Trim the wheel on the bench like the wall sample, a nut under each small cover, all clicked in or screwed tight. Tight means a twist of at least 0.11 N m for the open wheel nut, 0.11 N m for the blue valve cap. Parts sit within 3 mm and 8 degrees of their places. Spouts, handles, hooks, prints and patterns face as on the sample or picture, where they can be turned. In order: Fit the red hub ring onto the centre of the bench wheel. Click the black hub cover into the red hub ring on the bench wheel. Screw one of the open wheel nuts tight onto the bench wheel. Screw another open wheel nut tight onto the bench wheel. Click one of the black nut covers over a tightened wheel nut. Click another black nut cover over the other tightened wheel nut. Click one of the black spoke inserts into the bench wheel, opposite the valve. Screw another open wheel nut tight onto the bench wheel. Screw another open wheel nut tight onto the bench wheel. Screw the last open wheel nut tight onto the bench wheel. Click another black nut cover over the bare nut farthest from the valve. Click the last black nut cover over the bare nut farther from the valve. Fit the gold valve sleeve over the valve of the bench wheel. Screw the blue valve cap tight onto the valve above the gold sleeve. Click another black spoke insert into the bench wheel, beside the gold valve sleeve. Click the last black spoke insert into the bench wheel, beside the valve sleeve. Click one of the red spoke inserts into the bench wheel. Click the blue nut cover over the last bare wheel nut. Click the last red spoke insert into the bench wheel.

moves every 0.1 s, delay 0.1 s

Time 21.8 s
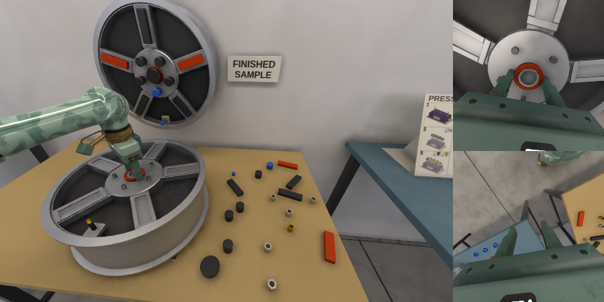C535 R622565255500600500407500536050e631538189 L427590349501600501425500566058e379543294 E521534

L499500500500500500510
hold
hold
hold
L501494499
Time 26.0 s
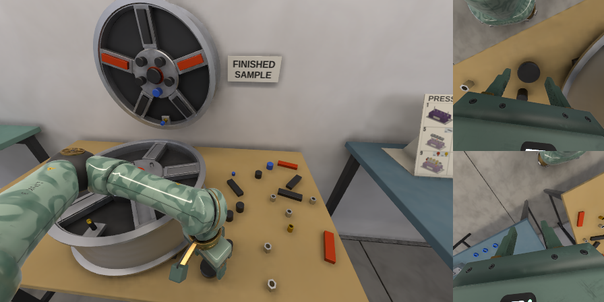C535 R622565255500600500407500536050e631538189 L488624300501600501424500566071e417562317 E521534

L500511500
L500507500
hold
hold
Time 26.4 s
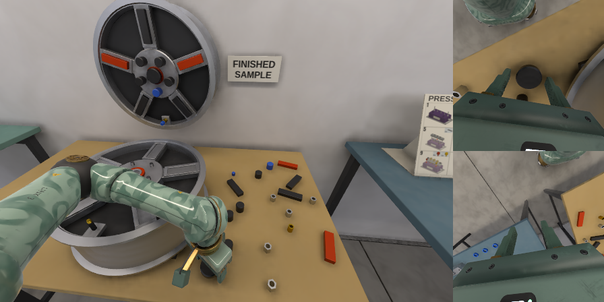C535 R622565255500600500407500536050e631538189 L488629300501600501425500566071e417564317 E521534

L499500500500500500460
L499500500500500500460
L500499499500500500460
L500499499500500500490
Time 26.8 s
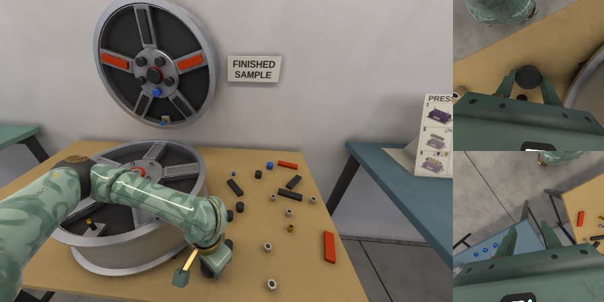C535 R622565255500600500407500536050e631538189 L488629300501600501424500566050e417564317 E521534

L500500500500500500490
L500500500500500500490
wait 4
L499490500
L500478499
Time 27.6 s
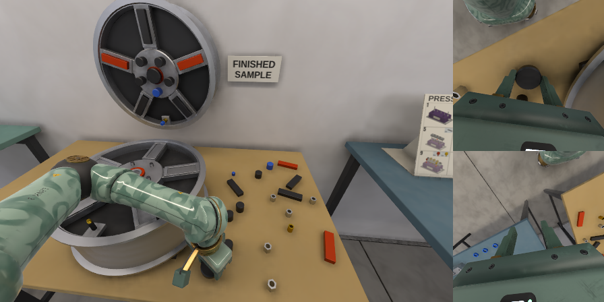C535 R622565255500600500407500536050e631538189 L488628300500600501425500566050e417563317 E521534

L502465498
L503456498
L499450501
L492448506
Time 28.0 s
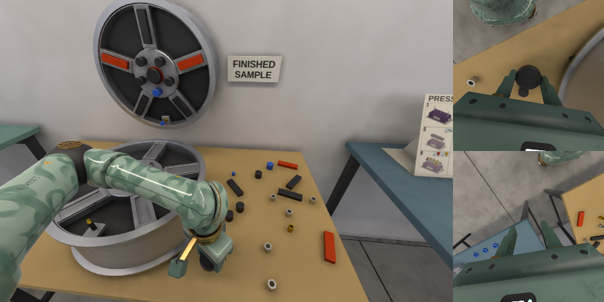C535 R622565255500600500407500536050e631538189 L488612300501600501425500566050e418550320 E521534

L486448511
L482450515
L477455519e471476487
L471461524e466484483
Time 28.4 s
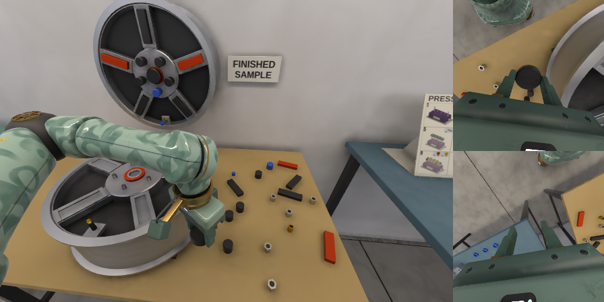C535 R622565255500600500407500536050e631538189 L482589305501600501425500566050e407536316 E521534

L465471528e466493481
L461481532500499500500e464500478
L458491534
L456497535500500501500
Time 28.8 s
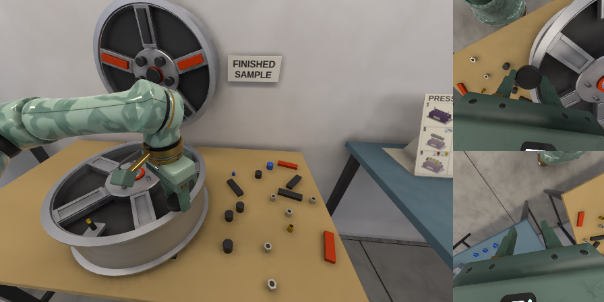C535 R622565255500600500407500536050e631538189 L466578318502600500424501565050e392535306 E521534

L456500535
L456500536
L456501535
L456501534
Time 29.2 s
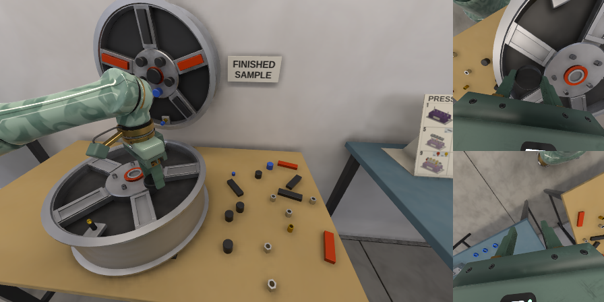C535 R622565255500600500407500536050e631538189 L447578333501600500424501566050e383539298 E521534

L459503532
L464505529
L472509522
L480512515
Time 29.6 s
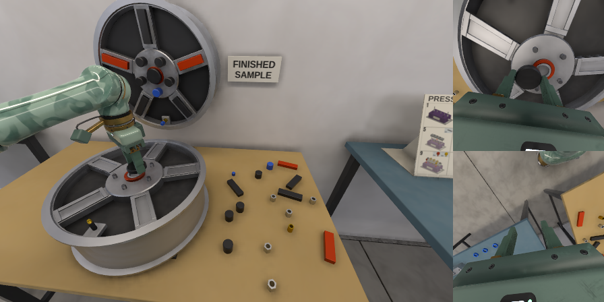C535 R622565255500600500407500536050e631538189 L431580346501600500424501565050e381541295 E521534

L488512508
L495509503
L499505500
hold
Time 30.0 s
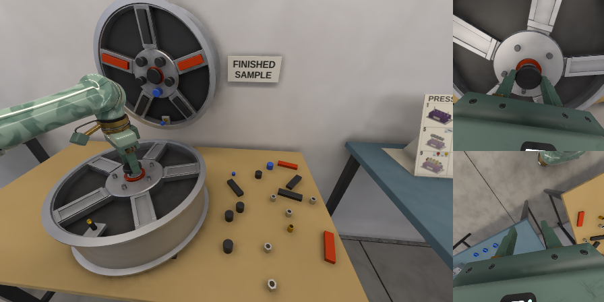C535 R622565255500600500407500536050e631538189 L427584350501600501424500565050e380542294 E521534

hold
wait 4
L500501500
L500503500
L499504499
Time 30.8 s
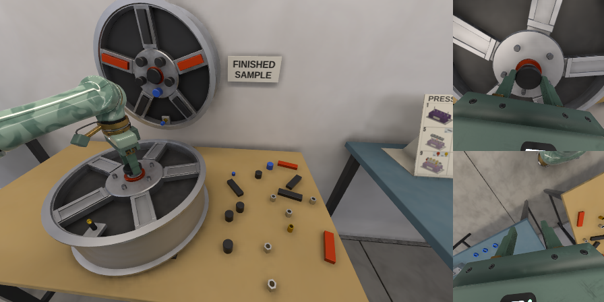C535 R622565255500600500407500536050e631538189 L427585350501600501424500565050e380542294 E521534

L499505499
L500505499
L500504500
L500504500
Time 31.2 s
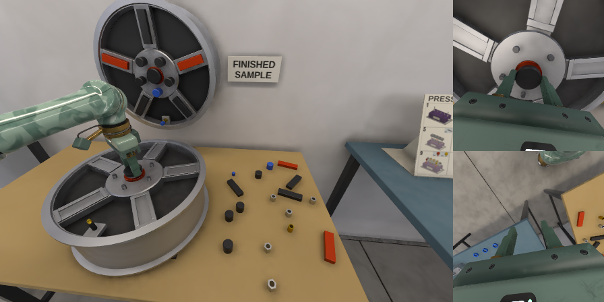C535 R622565255500600500407500536050e631538189 L427587349501600501424500565050e380543294 E521534

L500504500
L500505499
L500506499
L500508499
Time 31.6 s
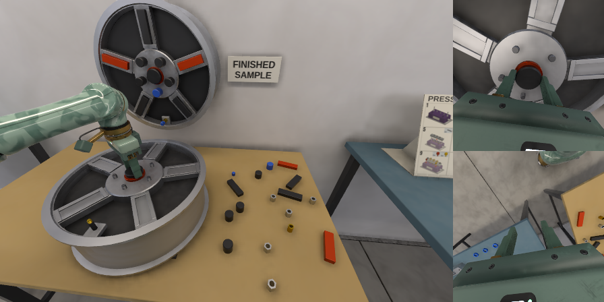C534 R622565255500600500407500536050e631538189 L427588350501600502424500565050e379543294 E521534

L499510499
L500511499
hold
hold
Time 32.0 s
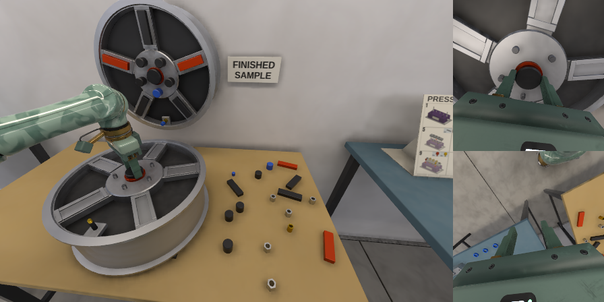C534 R622565255500600500407500536050e631538189 L426589350501600502424499565050e379543294 E521534

L500508499
L500504499
L500501499
L500497499
hold
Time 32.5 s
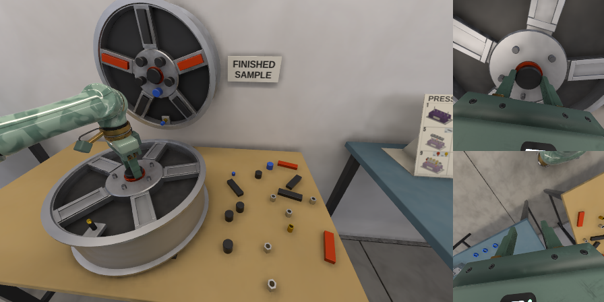C535 R622565255500600500407500536050e631538189 L427588349501600501424500565050e380543293 E521534

hold
hold
L500497499499500500510
L500498499
hold
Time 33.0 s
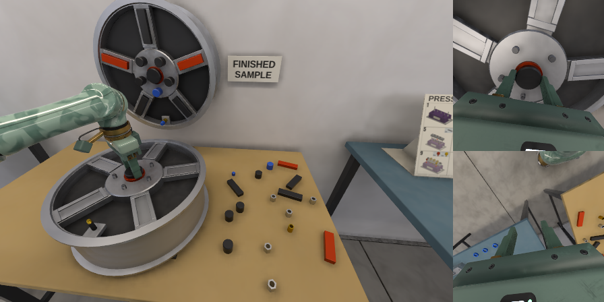C535 R622565255500600500407500536050e631538189 L427588349501600501424500565060e380543294 E521534

L500499500500500500500
L500492500
L504484498
L519482492500498500500
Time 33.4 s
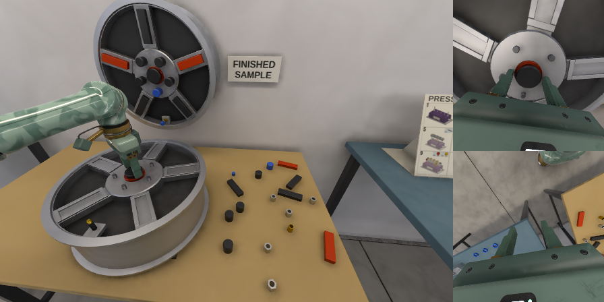C535 R622565255500600500407500536050e631538189 L427585349501600501424500565060e380542294 E521534

L535485487500496500496
L545491484500495500500
L549496482500495500497
L550499481500495499500
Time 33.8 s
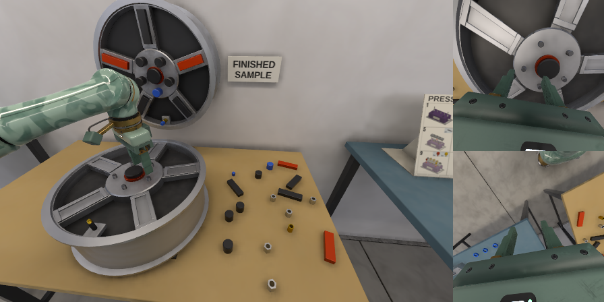C535 R622565255500600500407500536050e631538189 L443580344500600501421500561053e387540302 E521534

L550500481499495499500
L550501481499494500500
L550503482500494500495
L549507482500495499500
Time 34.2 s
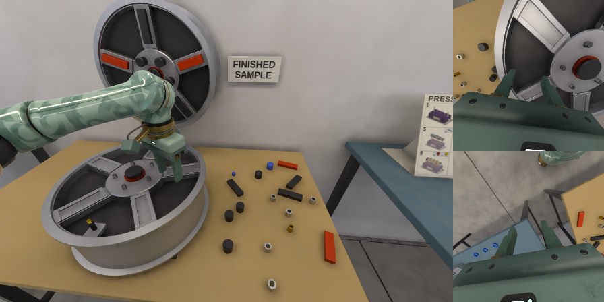C535 R622565255500600500407500536050e631538189 L465581336500600501416500554048e400537311 E521534

L548512482500495499500
L546517482500495499500
L545520483500495499495
L544524484500495499500
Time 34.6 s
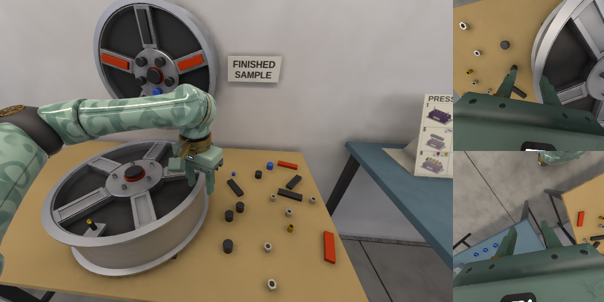C535 R622565255500600500407500536050e631538189 L486587328500600501412500547043e416538319 E521534

L543528484500495499500
L542529484500495499500
L542529485500495499495
L542529485500495499500
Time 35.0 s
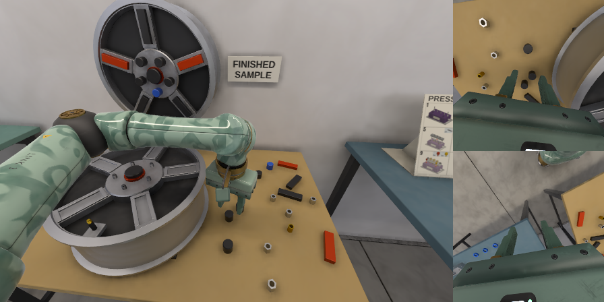C535 R622565255500600500407500536050e631538189 L506599321500600500408500540038e435543323 E521534

L541529485500495499500
L536528487501495499500
L530528489501496499500
L522525492500497499500
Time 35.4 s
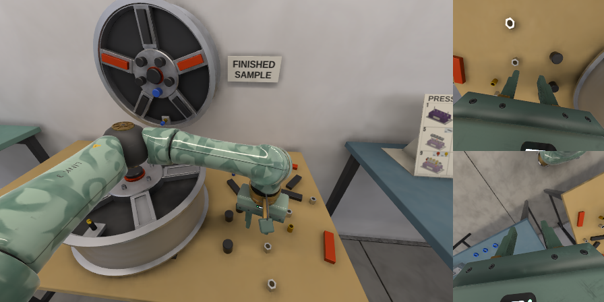C535 R622565255500600500407500536050e631538189 L523611315500600501405500533038e452550322 E521534

L514521495500498499500
L507515498
L502510500
L500505500
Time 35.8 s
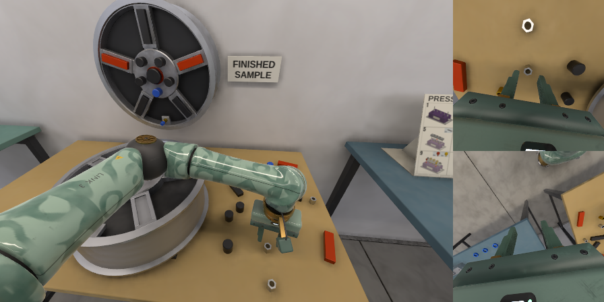C535 R622565255500600500407500536050e631538189 L528620313501600500405500530038e456555321 E521534

hold
hold
hold
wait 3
L500506500
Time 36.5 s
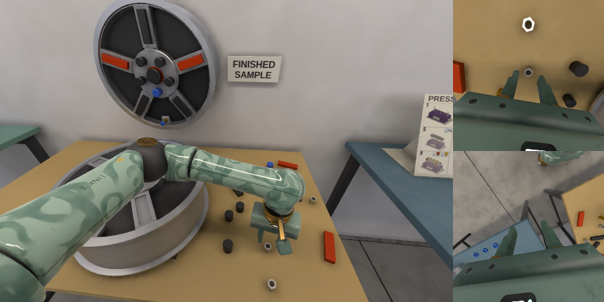C535 R622565255500600500407500536050e631538189 L528621313501600500405501530038e456555321 E521534

L500513500
L500515500
L500513500
L499510499
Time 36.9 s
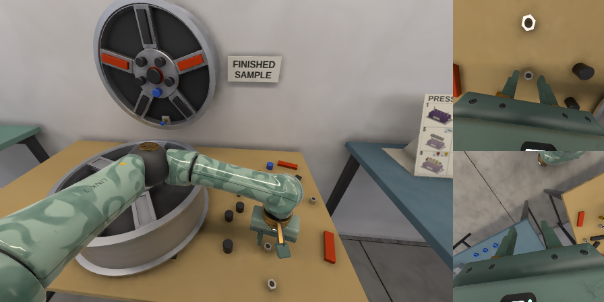C535 R622565255500600500407500536050e631538189 L528626313501600500405501530038e456559320 E521534

L499506499
hold
L500500500
L500499500500500500462
